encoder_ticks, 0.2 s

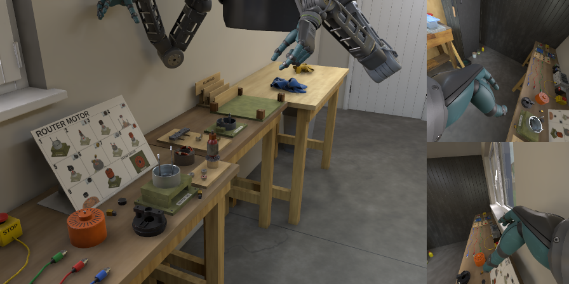R joints 2 27 31 142 45 -80 49, 468 -343 1401, 55 51 -66, 82 -50 29, 96, tips 15 -12 123, 21 106 124, 4 106 125, -13 107 122. L joints 9 42 -3 140 36 -90 96, 476 226 1303, 32 -62 -72, -74 -64 22, 28, tips 15 -17 124, 15 -77 125, 6 -44 74, -10 -40 66. Torso joints 764. Base. Camera 1564 589 1548, -81 -43 -40, -47 89 -1
2069,2359,2395,3664,2564,1138,2606,96,15,-12,123,21,106,124,4,106,125,-13,107,122,2152,2531,2009,3641,2458,1021,3140,28,15,-17,124,15,-77,125,6,-44,74,-10,-40,66,764,0,0,2048

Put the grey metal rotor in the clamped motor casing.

2069,2359,2395,3664,2564,1138,2606,96,15,-12,123,21,106,124,4,106,125,-13,107,122,2188,2547,1945,3629,2480,1005,3082,19,16,-30,122,17,-62,122,6,-43,73,-10,-40,65,764,0,0,2048
